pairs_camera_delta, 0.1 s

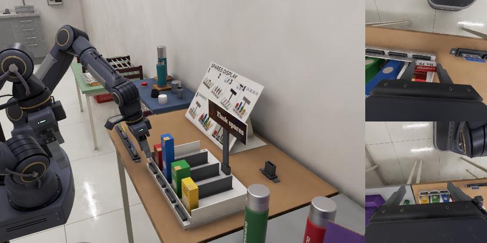R -288 69 748, 21 84 49, -40 -39 83, 110. L -132 104 1131, 24 87 42, -39 -31 87, 55. Base. Camera 667, -3 -90 -43

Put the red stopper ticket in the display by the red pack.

R: position x=+0 y=+0 z=+0 | L: position x=+16 y=+15 z=-7 rotation rx=-0.1 ry=+0.2 rz=-0.3 grip=-3 | base forward=+0 left=+0 turn_left=+0.0
